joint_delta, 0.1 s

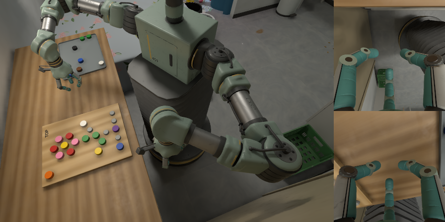R joints 115 69 -120 118 -115 95 5, 401 -371 861, 0 0 -100, -98 -21 0, 40, tips 0 -28 146, 24 14 146, -24 14 146. L joints 96 59 -85 132 -121 117 -55, 366 257 914, 0 0 -100, 2 -100 0, 48, tips 0 32 146, 28 -16 147, -27 -16 147. Torso joints 271. Base. Camera 521 420 1574, -37 -37 -85, -66 75 -4

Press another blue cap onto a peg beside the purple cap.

R543604476474455563393501t500500500i500500500m500500500 L500500500499500500500499t500501500i500500499m499500499 B500500500
